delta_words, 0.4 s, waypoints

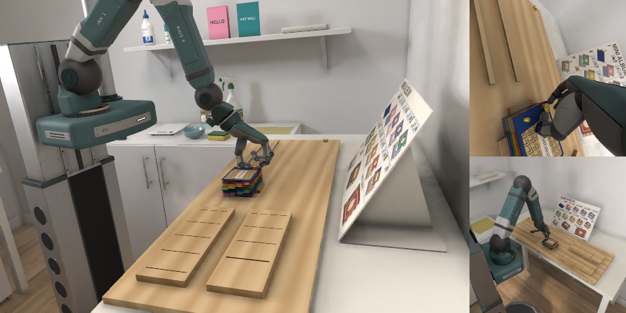R 27 358 960, 0 96 -28, 98 5 19, 12, tips 18 28 107, 17 66 108, 6 44 74. Base. Camera 414, -3 31 95, 100 9 0

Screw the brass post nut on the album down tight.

R right 0 tipaway 0 close 8t500505500i500493500m500500499
